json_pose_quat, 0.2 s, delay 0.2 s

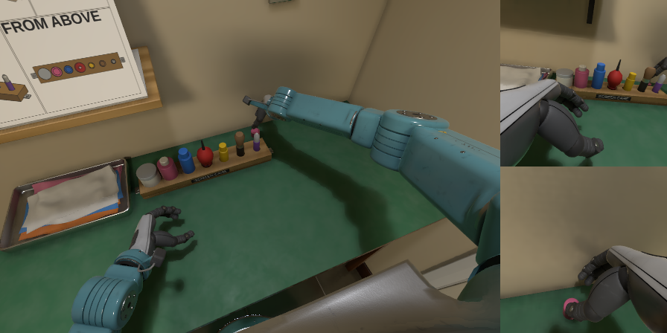R 697 -256 830, 29 34 -90, 79 -61 3, 43, tips 15 18 125, 21 76 126, 4 76 126. L 408 50 834, 24 -70 -67, -95 -32 0, 52, tips 15 -14 124, 21 -81 126, 4 -80 125. Base. Head -20 53. Camera 134 -26 1365, 57 -21 -80, -34 -94 0
{"right": {"position": [0.697, -0.256, 0.830], "rotation": [0.089, -0.872, -0.433, -0.209], "gripper": 0.043, "thumb": [0.015, 0.018, 0.125], "index": [0.021, 0.076, 0.126], "middle": [0.004, 0.076, 0.126]}, "left": {"position": [0.408, 0.050, 0.834], "rotation": [0.236, 0.743, -0.532, 0.331], "gripper": 0.052, "thumb": [0.015, -0.014, 0.124], "index": [0.021, -0.081, 0.126], "middle": [0.004, -0.080, 0.125]}, "base": [0.000, 0.000, 0.000], "head": [-0.351, 0.920]}

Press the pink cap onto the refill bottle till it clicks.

{"right": {"position": [0.698, -0.258, 0.817], "rotation": [0.085, -0.875, -0.431, -0.206], "thumb": [0.015, 0.017, 0.125], "index": [0.021, 0.075, 0.126], "middle": [0.004, 0.075, 0.126]}, "left": {"thumb": [0.015, -0.013, 0.124]}}
